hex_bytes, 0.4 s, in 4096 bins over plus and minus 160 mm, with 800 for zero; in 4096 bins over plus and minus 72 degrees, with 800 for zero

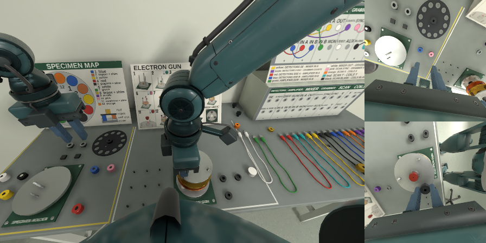R 2 310 166, 0 100 -1, 10 -1 -99, 24. L -299 274 237, 0 100 0, 97 0 24, 29. Base. Camera 464, 0 68 74, 100 0 0

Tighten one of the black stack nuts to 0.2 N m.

7FA80581380280831EA63800800800800800800BB6800800800
